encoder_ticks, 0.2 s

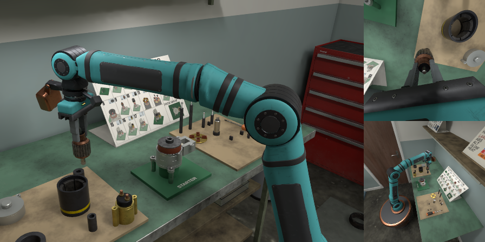R joints -16 13 76 0 90 0, 765 206 170, 0 0 -100, -29 96 0, 27. Base. Camera 8 739 654, 52 -73 -44, -80 -59 4
1863,2198,2915,2049,3073,2043,27,0,0,2048

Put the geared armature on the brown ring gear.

1886,2150,2948,2048,3090,2040,16,0,0,2048
